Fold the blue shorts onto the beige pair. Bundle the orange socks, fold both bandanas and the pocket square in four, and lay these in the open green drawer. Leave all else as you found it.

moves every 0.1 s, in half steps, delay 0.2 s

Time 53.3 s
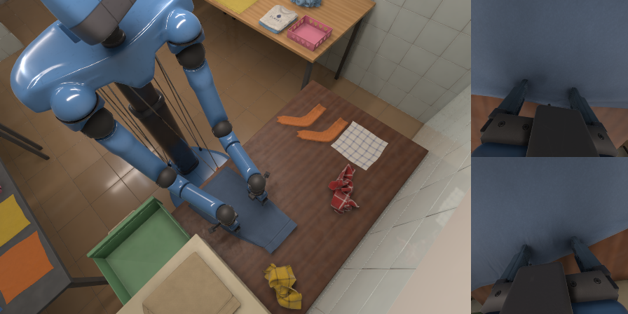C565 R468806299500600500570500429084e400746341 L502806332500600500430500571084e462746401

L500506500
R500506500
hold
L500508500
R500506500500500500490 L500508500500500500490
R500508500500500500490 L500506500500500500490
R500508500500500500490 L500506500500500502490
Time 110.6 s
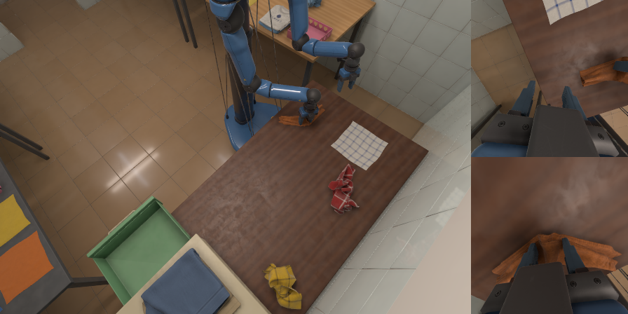C565 R576806444500600500404500474050e500745468 L630779477504599483403500474055e571745538

R500506500500500502494
hold
hold
R498504500
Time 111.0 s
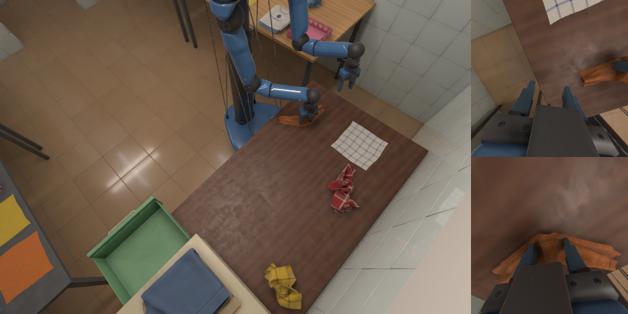C565 R576806444500600500404500474050e500745468 L630779477504599483403500474055e571745538

hold
R498506500
R498506500500500500492
hold
hold
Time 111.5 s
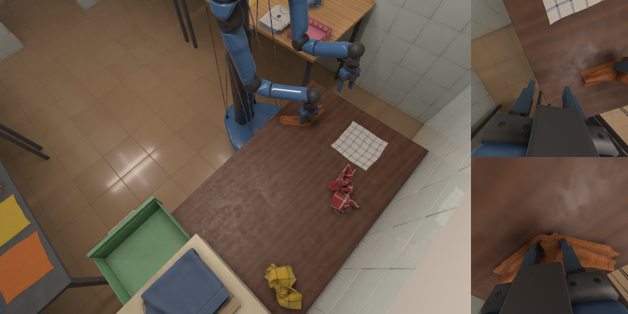C565 R576806444500600500404500474037e500745468 L630779477504599483403500474055e571745538

hold
R498506500500500500492
hold
hold
hold
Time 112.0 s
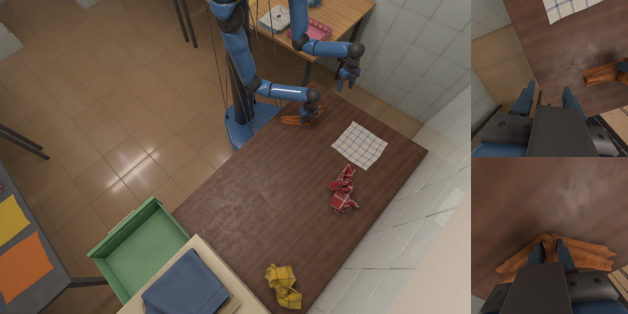C565 R576806444500600500404500474029e500745468 L630779477504599483403500474055e571745538

R498504500500500502492
hold
R498506500
hold
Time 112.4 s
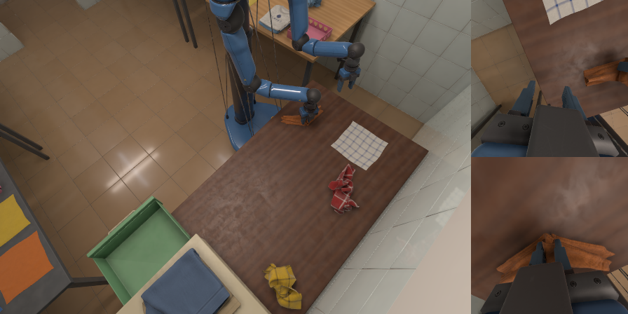C565 R576806444500600501404500474022e500745468 L630779477504599483403500474055e571745538

R498506500500500500492
hold
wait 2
R498506500500500500493
hold
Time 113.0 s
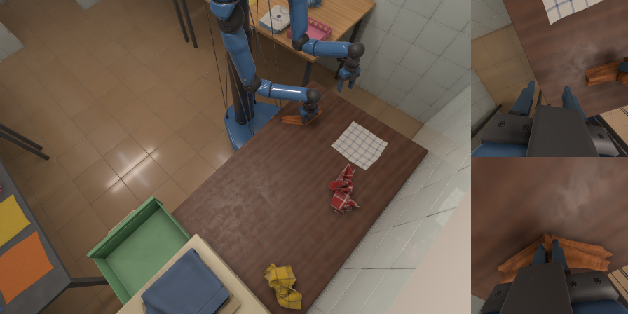C565 R576806444500600501404500473015e500745468 L630779477504599483403500474055e571745538

hold
hold
R498506500500500502495
R498506500500500502495
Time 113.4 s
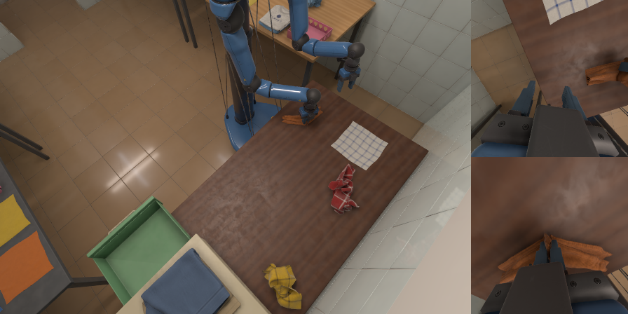C565 R576806444500600501404500473009e500745468 L629779477504599483403500474055e571745538

hold
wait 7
R500490500498498500500
R498476498496494500500
R502460496496492498500
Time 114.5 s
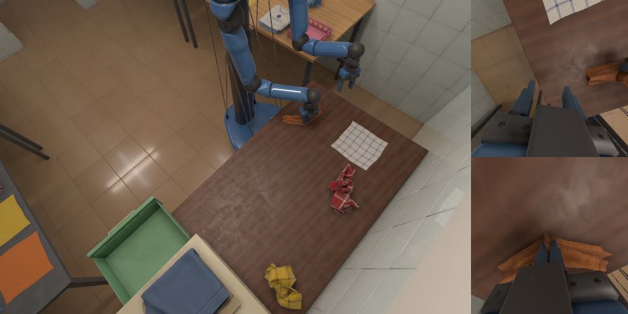C565 R576806444500600500404500473008e500745468 L630779477504599483403500474055e571745538

R506446494496490498500
R511438491496488498500
R515438489496488498500
R517442487496486494500
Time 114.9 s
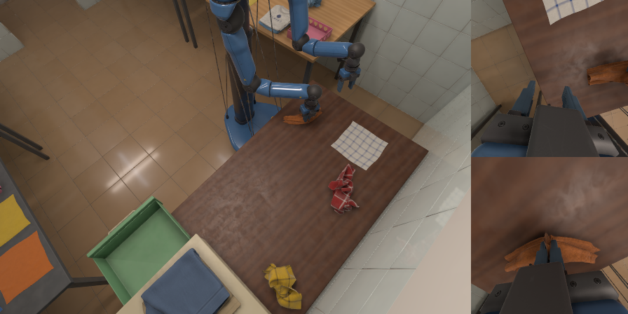C565 R577796443501600497406500467008e501745468 L630779477504599483403500474055e571745538

R523442484497482488500
R529446480499478486500
R531450478501478484500
R534452476501480484500
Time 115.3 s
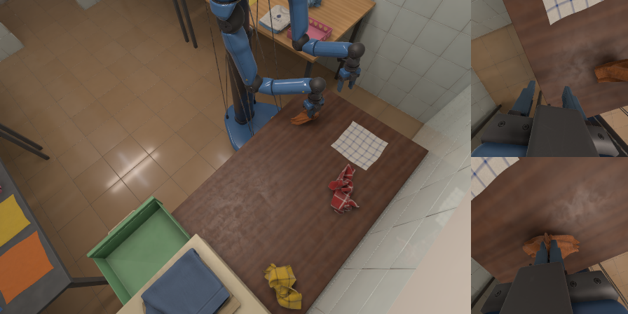C565 R581783440508600495411505455008e504744466 L630779477504599483403500474055e571745538

R538454473499480486500
R538456471499480486500
R538458473501482486500
R533466478501486490500
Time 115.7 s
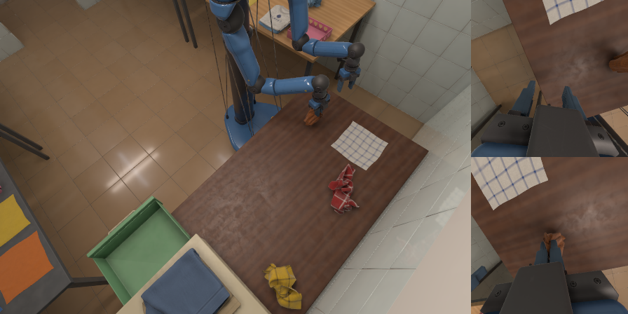C565 R589773434519598497420514442008e508742463 L630779477504599483403500474055e571745538

R521478484499490492500
R511488491
hold
hold
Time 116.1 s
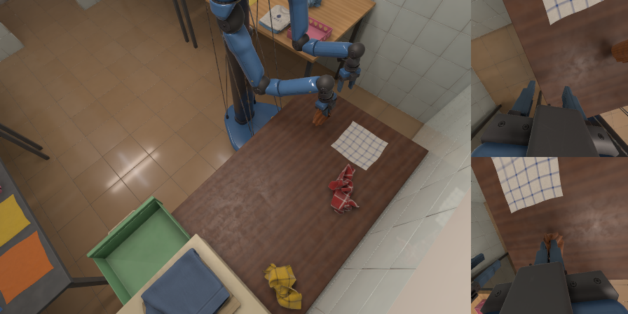C565 R595767430527596500427520435008e512741460 L630779477504599483403500474055e571745538

hold
hold
hold
hold
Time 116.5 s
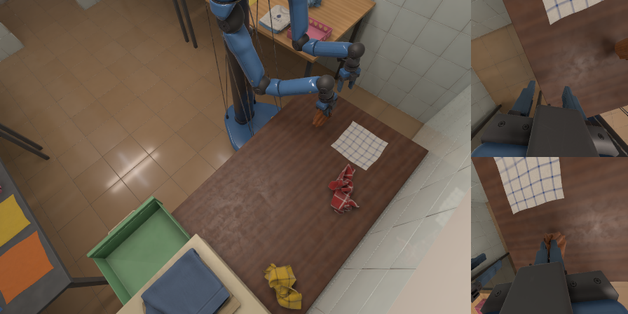C565 R595767429527596500427520435008e512741460 L630779477504599483403500474055e571745538

hold
hold
R498500500506496496500
R496504498512492493500
